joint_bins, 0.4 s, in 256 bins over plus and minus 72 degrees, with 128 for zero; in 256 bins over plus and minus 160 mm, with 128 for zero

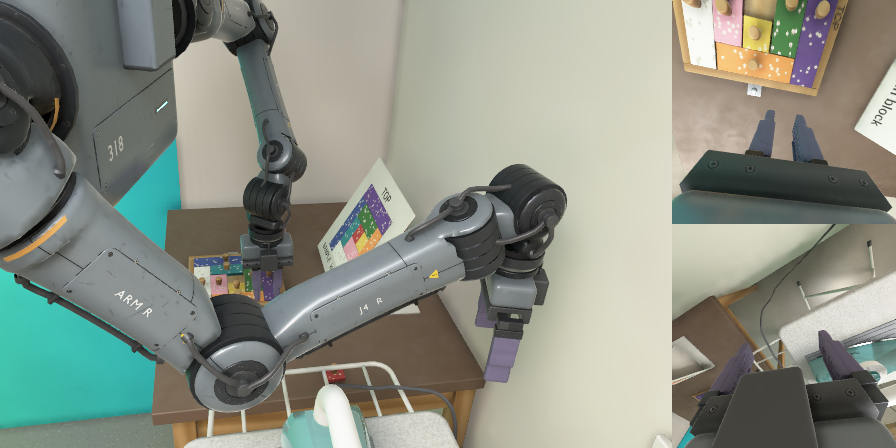R joints 29 -14 -24 84 0 -115 27, 526 4 274, 0 0 -100, 0 -100 0, 94. L joints 17 78 -80 123 -36 -40 41, 161 345 68, 0 0 -100, 95 30 0, 27. Torso joints 783. Base. Camera 354 -618 782, -6 87 -49, 99 10 6

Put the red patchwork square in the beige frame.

128 128 128 128 128 128 128 255 144 100 136 118 90 124 156 74 128 128 128 128
